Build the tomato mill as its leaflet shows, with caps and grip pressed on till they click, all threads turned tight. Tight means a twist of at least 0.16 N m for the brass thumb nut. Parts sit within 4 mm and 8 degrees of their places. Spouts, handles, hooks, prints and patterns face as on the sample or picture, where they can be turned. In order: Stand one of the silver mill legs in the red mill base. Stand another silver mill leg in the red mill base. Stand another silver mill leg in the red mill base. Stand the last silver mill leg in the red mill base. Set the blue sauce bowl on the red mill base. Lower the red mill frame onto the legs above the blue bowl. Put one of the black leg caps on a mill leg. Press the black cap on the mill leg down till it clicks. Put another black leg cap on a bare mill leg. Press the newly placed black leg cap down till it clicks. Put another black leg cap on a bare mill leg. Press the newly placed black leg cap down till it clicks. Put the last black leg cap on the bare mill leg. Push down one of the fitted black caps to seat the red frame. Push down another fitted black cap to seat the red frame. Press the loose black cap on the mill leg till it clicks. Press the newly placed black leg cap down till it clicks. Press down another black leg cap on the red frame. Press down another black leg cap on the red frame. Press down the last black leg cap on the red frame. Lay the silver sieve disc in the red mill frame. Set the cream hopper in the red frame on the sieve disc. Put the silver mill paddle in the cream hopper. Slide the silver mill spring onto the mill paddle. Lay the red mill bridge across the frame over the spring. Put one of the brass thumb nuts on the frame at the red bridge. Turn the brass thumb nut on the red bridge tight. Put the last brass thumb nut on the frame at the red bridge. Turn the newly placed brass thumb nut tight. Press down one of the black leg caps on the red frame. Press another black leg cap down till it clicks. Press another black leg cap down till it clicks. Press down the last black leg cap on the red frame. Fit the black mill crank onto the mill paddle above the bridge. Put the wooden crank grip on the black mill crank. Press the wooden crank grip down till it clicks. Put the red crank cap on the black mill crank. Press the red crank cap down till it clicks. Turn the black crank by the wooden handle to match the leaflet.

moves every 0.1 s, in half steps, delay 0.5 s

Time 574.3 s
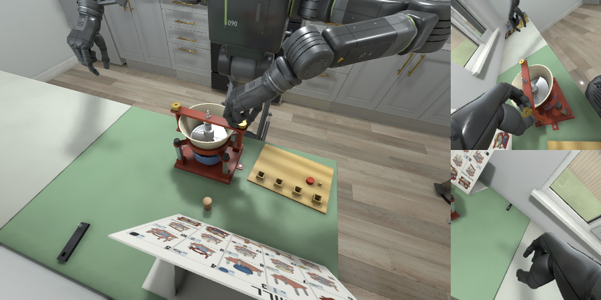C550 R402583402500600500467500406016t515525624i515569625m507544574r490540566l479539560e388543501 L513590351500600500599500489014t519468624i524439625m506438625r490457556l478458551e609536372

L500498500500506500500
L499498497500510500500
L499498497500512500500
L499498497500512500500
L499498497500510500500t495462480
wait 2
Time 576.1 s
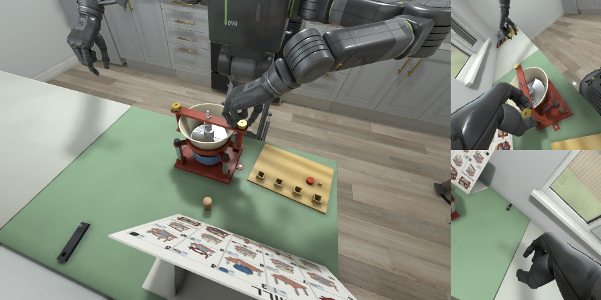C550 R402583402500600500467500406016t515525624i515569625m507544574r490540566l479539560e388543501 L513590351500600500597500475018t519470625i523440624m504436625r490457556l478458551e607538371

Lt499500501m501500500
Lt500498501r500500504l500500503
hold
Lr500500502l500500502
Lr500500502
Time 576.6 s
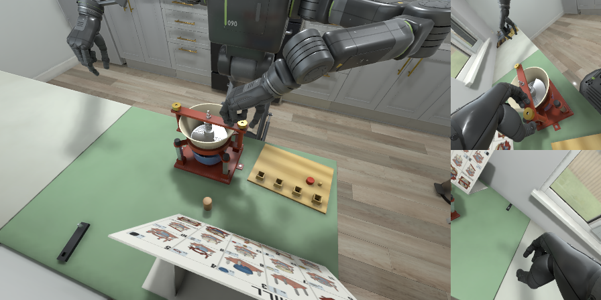C550 R402583402500600500467500406016t515525624i515569625m507544574r490540566l479539560e388543501 L513590350500600500597500475040t515481624i524426625m506427625r490459560l478461554e607538371

hold
L502488501
L502472501e497480501
L502460501e499478502
L502460501e499480502
L502472501
hold
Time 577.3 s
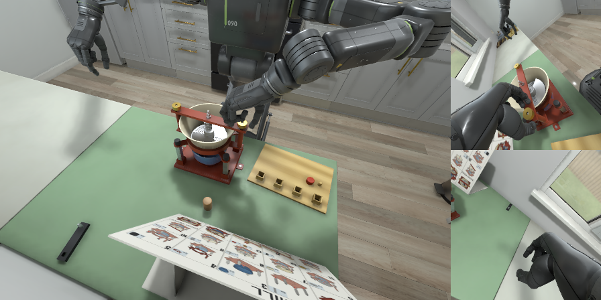C550 R402583402500600500467500406016t515525624i515569625m507544574r490540566l479539560e388543501 L513590350500600500597500475038t515480625i524427626m506427625r490460566l478461559e607538371

hold
hold
L503492495501496498500t500504500i500496500m500496500
L503484488501488498500t500509500i500491500m500490500
L502476473504478498500t500511500i500489500m500489500
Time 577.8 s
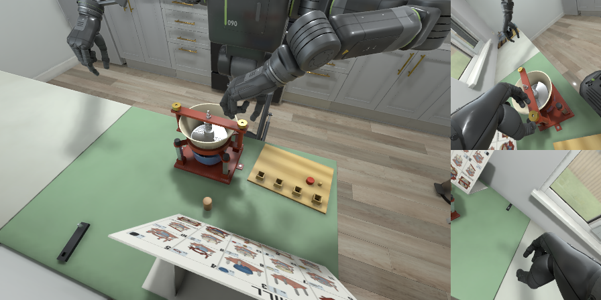C550 R402583402500600500467500406016t515525624i515569625m507544574r490540566l479539560e388543501 L513583351500600500597500475038t515480625i524427626m506427625r490460566l478461559e607534371

L499474462504470498500
L500486458505464496500
L500506458505460496500
R502498501 L501532468505460496500e494492499
L502548480507460497500
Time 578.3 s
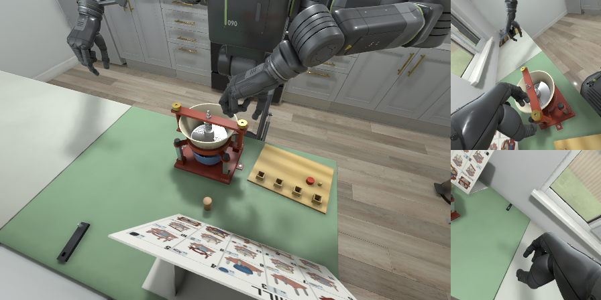C550 R402583402500600500467500406016t515525624i515569625m507544574r490540566l479539560e388543501 L513581349501600501598500480049t515485625i524421626m506421625r490460566l478461559e607533371

L502558492507460497500
L504566498505460499500
L503566499505460499500
L502566501505464499500
L501556503503474499500e493506496
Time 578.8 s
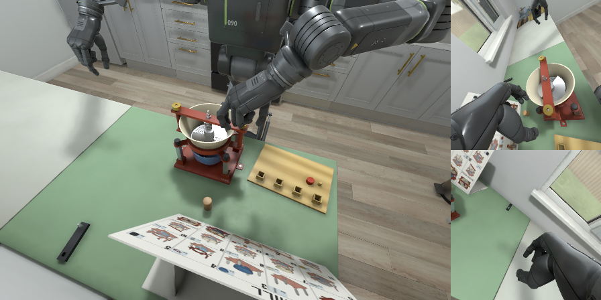C550 R402583402500600500467500405016t515525624i515569625m507544574r490540566l479539560e388542501 L512583340503600506599496510060t515491625i524416626m506416625r490460566l478461559e605531371

L501544503502486501500e495504497
L501524503e497502498
L501508503500498500500e498504499
Le500500500
hold
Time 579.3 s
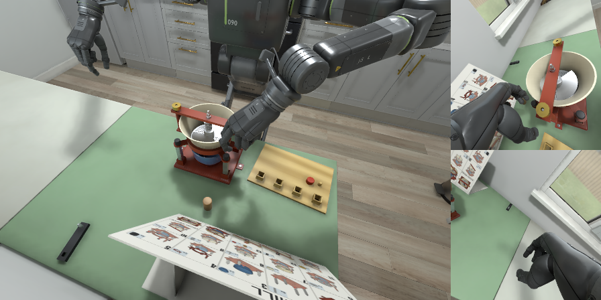C550 R402583402500600500467500406016t515525624i515569625m507544574r490540566l479539560e388542501 L512598339502599512591493541060t515491625i524416626m506416625r490460566l478461559e605533371

hold
hold
L502508501
L503520502500502500500
L505524503
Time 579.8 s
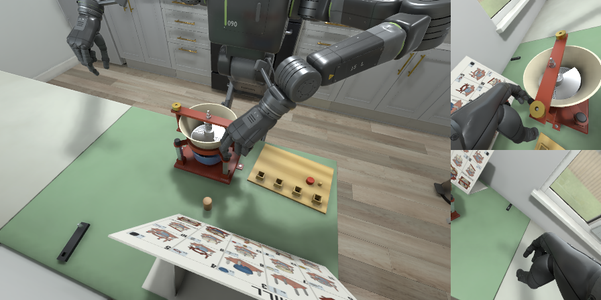C550 R402583402500600500467500406016t515525624i515569625m507544574r490540566l479539560e388543501 L512603340501599512589493545060t515491625i524416626m506416625r490460566l478461559e604533370

L503520502
L503516502
L506520501
L506520501
hold
Li499499500
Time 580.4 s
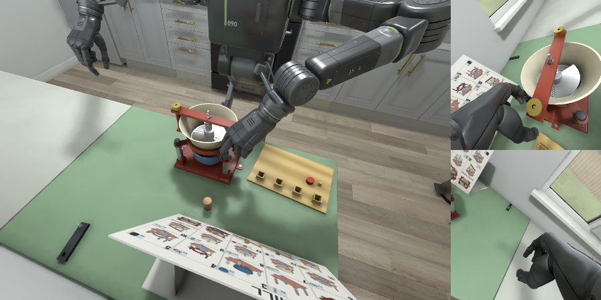C550 R402583402500600500467500406016t515525624i515569625m507544574r490540566l479539560e388543501 L512606340502599513590493544060t515491625i524416626m506416625r490460566l478461559e604535370

hold
hold
L506522501i499498501
L509526501
L509526501
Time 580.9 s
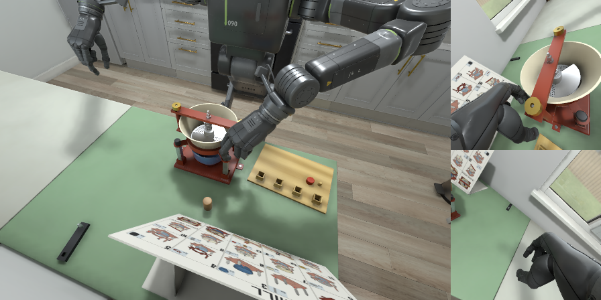C550 R402583402500600500467500406016t515525624i515569625m507544574r490540566l479539560e388543501 L512607340499599511590496544060t515491625i524417625m506416625r490460566l478461559e605536370

Li500497501
Li500497501
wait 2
L506518501i500496501
L506510501
L504500500
L503490499
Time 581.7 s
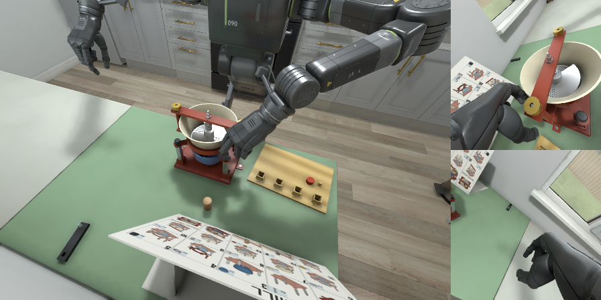C550 R402583402500600500467500406016t515525624i515569625m507544574r490540566l479539560e388543501 L512607340498599511590497544060t515491625i524417625m506416625r490460566l478461559e605536370

L504482498
L502474497
L503480499i500502499
hold
hold
hold
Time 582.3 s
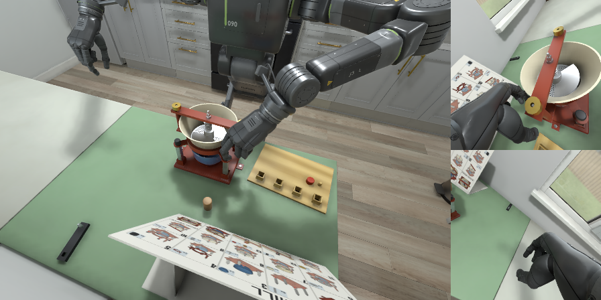C550 R402583402500600500467500406016t515525624i515569625m507544574r490540566l479539560e388543501 L512606340500599512590494544061t515491625i524414626m506416625r490460566l478461559e605536370

L503486499500494500500t500498500i500503500m500503500e499484502
L502468501500488500500t500496500i500505500m500505500
L502440501499478502500i500505500
L503420502499470502500t500496500i500505500m500505500
L503404502497462501500t500496500i500504500
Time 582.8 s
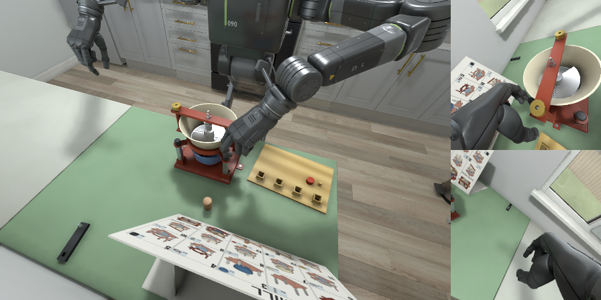C550 R402583402500600500467500406016t515525624i515569625m507544574r490540566l479539560e388543501 L513603340502599512590493544061t515491625i524415625m506416625r490460566l478461559e605534370

L503398502497460501500e503438518
L503400507497458501500t500497500i500502500m500502500e501432522
L505408515499458502500t501487498i499507499m500507498r500500498l501500498
L506424529499458502500t500498500i500501500m500501500r499500500l501500500
L506438544499458502500t500501500i500498500m500499500r500500501
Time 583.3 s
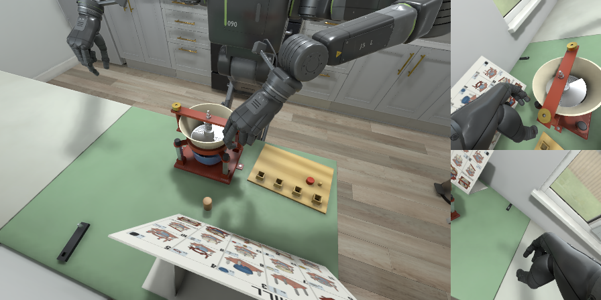C550 R402583402500600500467500406016t515525624i515569625m507544574r490540566l479539560e388543501 L513591340499599512581494558051t515487625i524421625m506421625r490460566l478461559e606528372

L509456563498458499500m500496501r500500501
L511472579500458500500l500500501
L510492588500458500500e482454517
L510510588499458502500
L506530579498458499500
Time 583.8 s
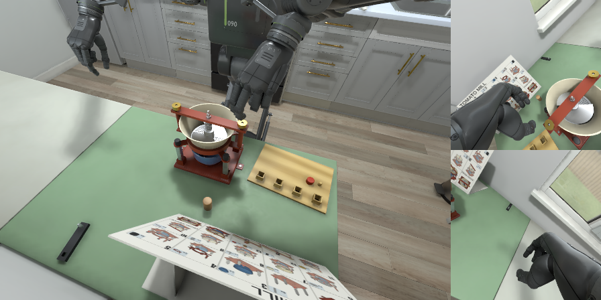C550 R402583402500600500467500406016t515525624i515569625m507544574r490540566l479539560e388543501 L513570343494599509557496582037t515479624i523426625m506426624r490460565l479461559e607514377

L505546566498458499500
L502564548498458499500
L500580535500456500500e413500473
L496592526500458500500e403516467
L493596519500458500500e397530466
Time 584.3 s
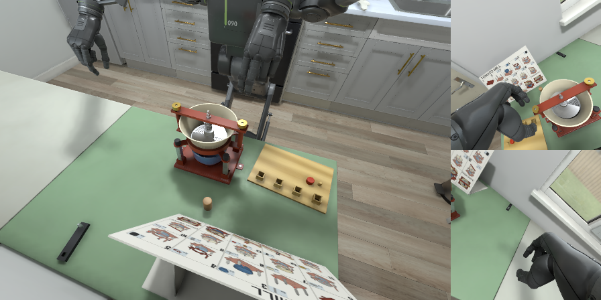C550 R402583402500600500467500406016t515525624i515569625m507544574r490540566l479539560e388543501 L515567362491600505525498597045t515483625i523423625m506423625r490460566l479461560e605503381

L492600516498460499500e398546464
L494594513497464501500e408552470
L497576510497474501500
L497554505
L499526502500494500500
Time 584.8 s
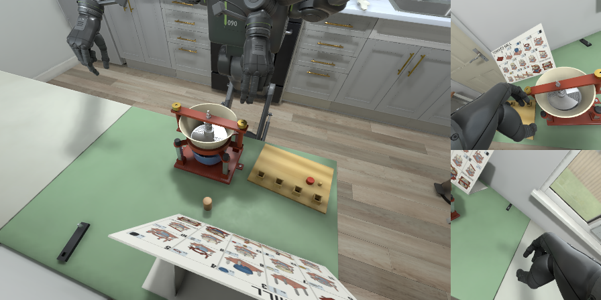C550 R402583402500600500467500406016t515525624i515569625m507544574r490540566l479539560e388543501 L514584372491600500490499600045t515483625i523423625m506423625r490460566l479461560e587501377

hold
hold
hold
L501510498
L502520497
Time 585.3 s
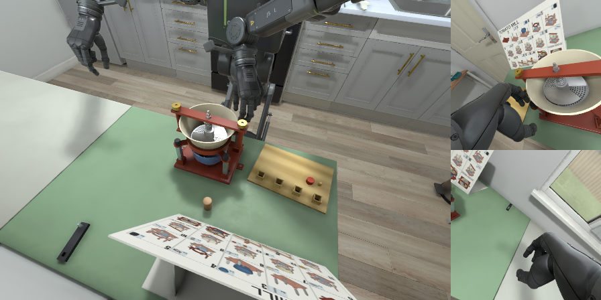C550 R402583402500600500467500406016t515525624i515569625m507544574r490540566l479539560e388543501 L513603374492600497469501595045t515483625i523423625m506423625r490460566l479461560e568512370

L504524498
L503520499e499528490
L502518501e506532487
L503520502502502501500e507538488
L504524500e506536490
L503528502e503536490
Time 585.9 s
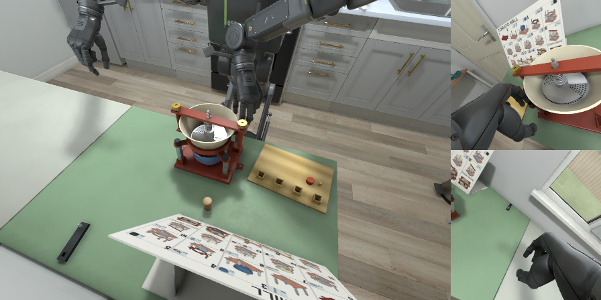C550 R402583402500600500467500406016t515525624i515569625m507544574r490540566l479539560e388543501 L513606374492600497468500595045t515483625i523423625m506423625r490460566l479461560e566515369

Li501499502e502530492
hold
L503526502i501498503
hold
hold
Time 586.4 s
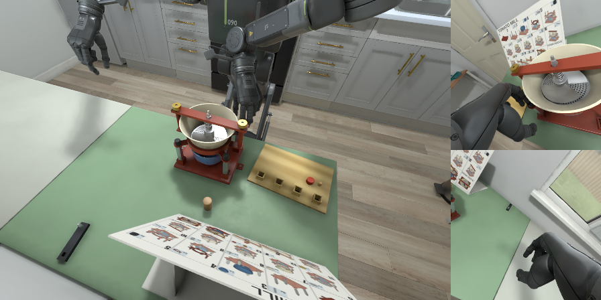C550 R402583402500600499467500406016t515525624i515569625m507544574r490540566l479539560e388542501 L513608374491599494469503595044t515483625i523424624m506423625r490460566l479461560e567520367

L502520504i501496502
L501512503
L502502501
L502492501i501497501
L503484499
L503478499
L504482500i500501499
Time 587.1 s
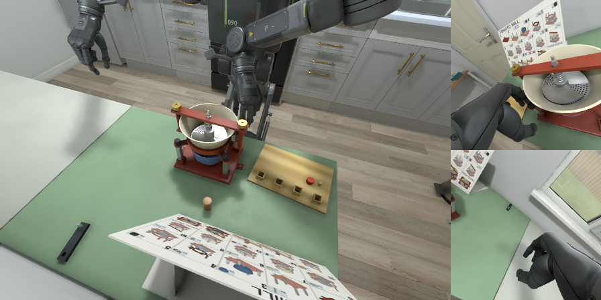C550 R402583402500600500467500406016t515525624i515569625m507544574r490540566l479539560e388543501 L513607374491599493469504595044t515483625i523425625m506423625r490460566l479461560e568522367

Li499502499
Li499502499
hold
hold
Rt500499500i500502500m500500501
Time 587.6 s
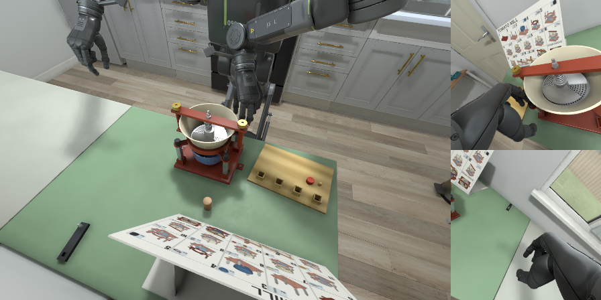C550 R402583402500600500467500406016t515525624i515569625m507544574r490540566l479539560e388543501 L513605374492600497469500595046t515483625i525421627m506423625r490460566l479461560e570520367

Rt499491502i501511502m499501512 L502498501
Rt499478502i501523502m498513534
Rt500468499i504530499m497540547
Rt500471497i504524497m500560538
Ri507516497m502545518
Rt500492498m502526502
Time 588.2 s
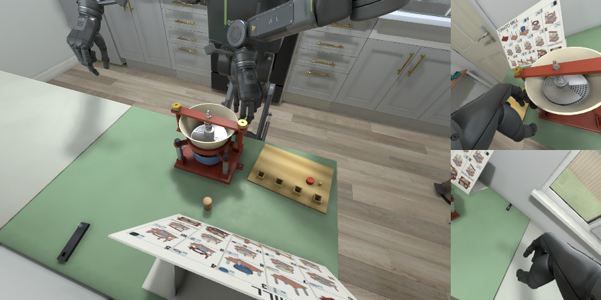C550 R402583402500600500467500406017t515525624i515570626m507543575r490540566l479539560e388543501 L513604374492600497469500595045t515483625i524423626m506423625r490460566l479461560e571520367

Rm501511499
hold
hold
hold
R515500498500504500500t500507501i500497500m500496500 L513496494500502500500
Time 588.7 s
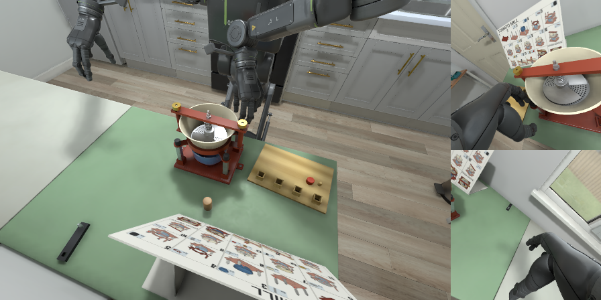C550 R402583402500600500467500406096t515489623i522605624m506598626r490540566l479539560e388543501 L513604374492600497469500595045t515483625i524423626m506423625r490460566l479461560e571520367

R535504493500508500500t500512501i500492500m500490500 L530492485501506498500
R566512488500514500500t500515501i500489500m500487500 L556484473501514498500e578480510
R589516484499518497500t500513500m500487500 L578478463501520498500e611474520
R606520480499522497500t500512500i501491499m500487500 L594472456501524498500
R613520479499526497500t500513500i500488500m500488500e492490393 L601470453501524498500e664504545
R616522479498528496500t500508500i500487500m500488500 L602468451499526497500e672530559
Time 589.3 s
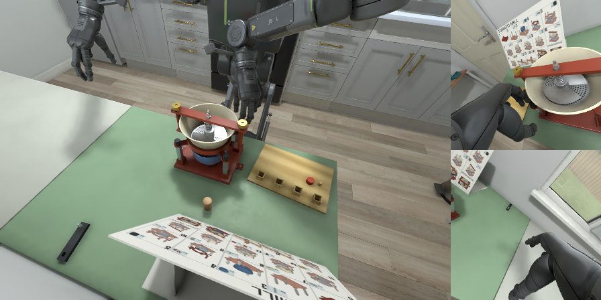C550 R402584402500600500466500406096t515489623i523603625m506606625r490540566l479539560e388543501 L514604374492600497469500595045t515483625i524423626m506423625r490460566l479461560e571519367

R614522477498528496500t500506500i500494500m500495500 L602470451500526496500e671556573
R614522477498526496500t500503500i500495500m500495500 L602470451499526495500e657558588
R614524477499526497500t500501500i500499500m500499500 L602470451500526496500e643568600
R613522479498526496500t501508499i500495500m500495499r500501498l500501498 L602468451498526496500
R616524479498528496500t500501500i500499500m500499500r500501500l500501500e580504340 L603468450498526496500
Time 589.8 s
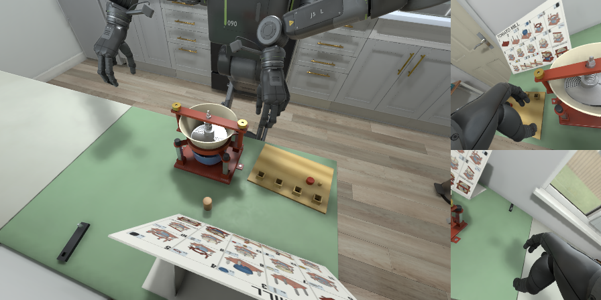C550 R423588398502600499452500412061t515510624i524587625m506586625r490540566l479539560e386542484 L531599365493600500485499599045t515483625i524423626m506423625r490460566l479461560e600516373

R617524480498528496500t500509499i500495500m500495500r500500499l500500499e593482349 L602470451498528496500
R615522480497526498500t500497500i501500500m500500501r500500501l500500501e612458360 L599470452500528496500
R607522481497524498500t500497500i500501500e621446381 L595470454500526496500
R595524482497522498500i500502500r500500501e615448406 L586472458498522496500
R565530485499516497500e591460438 L565478469498518496500
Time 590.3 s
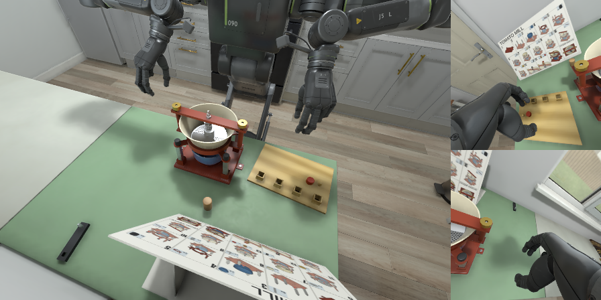C550 R450594392504600497434500425046t515517624i523578625m506578625r490540566l479539560e393542448 L556591353496600501506500600045t515483625i524423626m506423625r490460566l479461560e636530394

R535530493499510497500e553486466 L545486480499514497500
R511518497 L520488491
hold
L497496501498500499500
L499498502
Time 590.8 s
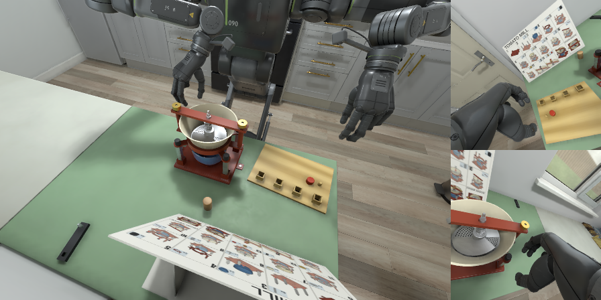C550 R477600387504600493420499440044t515518624i524577625m506576625r490540566l478539560e419534416 L579585342499600501527500596045t515483625i524423626m506423625r490460566l479461560e649541413

R499498502
hold
hold
R495500504 L496498502
L493498503
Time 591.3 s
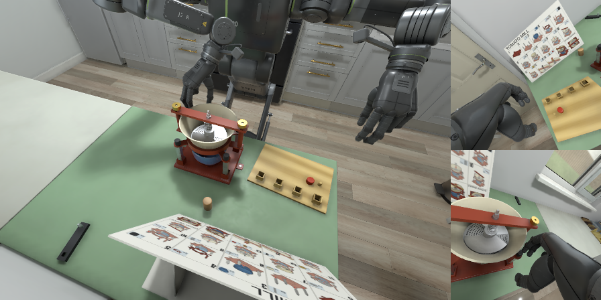C550 R481604386505600493417500444045t515517624i524577625m506576625r490540566l478539560e426532412 L585583339500600500533500594045t515483625i524423626m506423625r490460566l479461560e650543416

R496498502 L496498502
R497498501
L499498502
hold
R500504500
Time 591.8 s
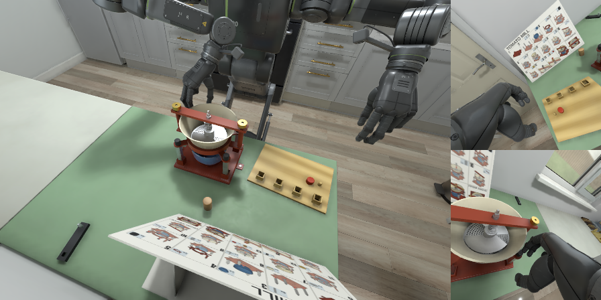C550 R481604386505600493417500444045t515517624i524577625m506576625r490540566l478539560e426532412 L586583339500600500533500595045t515483625i524423626m506423625r490460566l479461560e650543416

R500512500
R501518498499498502500
R498520499
R497518501
R498516503
